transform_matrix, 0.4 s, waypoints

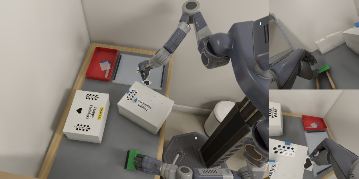R 372 -351 175, 5 21 -98, 45 -88 -17, 0, tips 15 41 124, 17 52 126, 6 45 65, -10 41 57, -22 42 52. L 483 75 82, 40 -45 -80, -77 32 -56, 20, tips 15 -29 125, 21 -64 125, 4 -64 125, -12 -65 122, -27 -67 110. Base. Camera 587 379 1209, -12 -53 -84, -98 21 1
right matrix: 0.891 0.451 0.047 0.372 0.432 -0.877 0.210 -0.351 0.136 -0.167 -0.977 0.175; gripper: 0.000; thumb: 0.015 0.041 0.124; index: 0.017 0.052 0.126; middle: 0.006 0.045 0.065; ring: -0.010 0.041 0.057; little: -0.022 0.042 0.052
left matrix: -0.507 -0.766 0.395 0.483 -0.833 0.316 -0.454 0.075 0.223 -0.559 -0.798 0.082; gripper: 0.020; thumb: 0.015 -0.029 0.125; index: 0.021 -0.064 0.125; middle: 0.004 -0.064 0.125; ring: -0.012 -0.065 0.122; little: -0.027 -0.067 0.110
base: 0.000 0.000 0.000

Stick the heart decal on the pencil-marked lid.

right matrix: 0.803 0.595 0.009 0.372 0.579 -0.785 0.221 -0.290 0.138 -0.172 -0.975 0.164; thumb: 0.016 0.048 0.122; index: 0.018 0.044 0.123; ring: -0.010 0.042 0.057; little: -0.021 0.042 0.052
left matrix: -0.507 -0.766 0.396 0.484 -0.833 0.316 -0.455 0.075 0.223 -0.560 -0.798 0.082; gripper: 0.019; thumb: 0.015 -0.030 0.124; little: -0.027 -0.066 0.110
